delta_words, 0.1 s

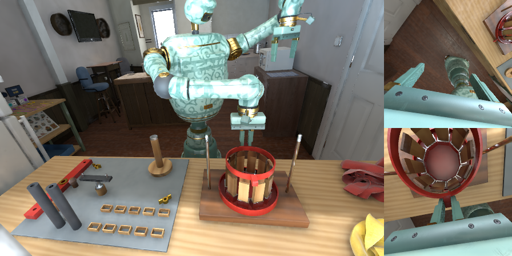R 168 371 537, -1 100 -5, -99 0 14, 15. L 403 116 835, 0 100 0, -89 0 -45, 110. Base. Camera 543, -4 47 88, 100 9 0

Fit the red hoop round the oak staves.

R left 1 down 14 tipnear 1 close 15 L right 0 B500500500
